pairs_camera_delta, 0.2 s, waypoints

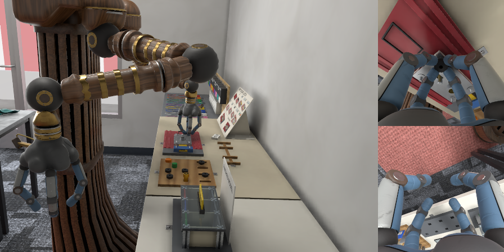R -349 197 821, -5 96 29, 93 -6 37, 60, tips 0 -40 179, 40 0 179, 0 40 179, -40 0 179. L -2 35 1910, -6 95 29, 100 4 9, 22, tips 0 21 178, 21 -2 178, -1 -21 178, -21 1 178. Base. Camera 644, 5 -96 -29

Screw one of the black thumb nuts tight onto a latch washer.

R: position x=+0 y=+0 z=+0 grip=-1 thumb thumb_x=+0 thumb_y=+0 thumb_z=+0 index index_x=+0 index_y=+0 index_z=+1 middle middle_x=+0 middle_y=+0 middle_z=+1 ring ring_x=+0 ring_y=+0 ring_z=+1 | L: position x=+1 y=-2 z=+0 rotation rx=-1.9 ry=+24.8 rz=+7.5 grip=-15 thumb thumb_x=+0 thumb_y=-13 thumb_z=-7 index index_x=-20 index_y=+2 index_z=-11 middle middle_x=+1 middle_y=+20 middle_z=-12 ring ring_x=+18 ring_y=-1 ring_z=-11 | base forward=+0 left=+0 turn_left=+0.0
